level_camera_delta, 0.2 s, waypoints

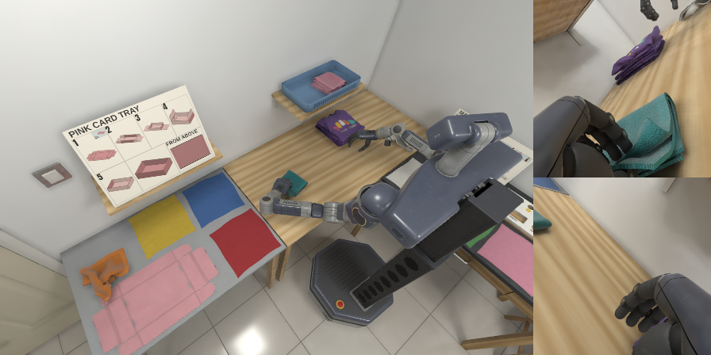R 520 1112 1010, -29 96 -3, -89 -26 38, 47, tips 15 16 124, 21 78 125, 4 78 126, -13 78 122, -28 80 109. L 134 1191 777, 23 86 45, -45 50 -74, 11, tips 16 -36 123, 21 -62 125, 4 -63 125, -13 -60 122, -28 -62 109. Base. Camera 1225, 2 81 58, 100 -2 0

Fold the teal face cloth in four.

R500500500501499499500t500501500i500500500m500499500r500500500l500500500 L495481493503501496512t499510502i500494501m500494501r500493500l500493500 B500500501
